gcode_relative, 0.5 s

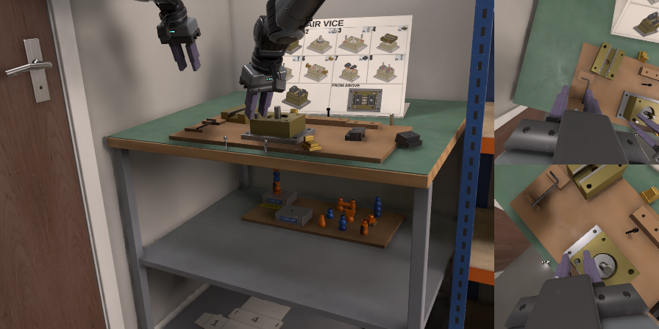R 209 43 80, 22 38 -90, 86 -51 0, 27. L 258 270 181, 36 4 -93, 11 -99 0, 32. Base. Camera -798 -549 341, 80 50 -32, 51 -86 -6

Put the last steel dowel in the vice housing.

T1 G91 G1 X15.2 Y-16.7 Z38.9 A0.0 B0.0 C-1.5 S26.5
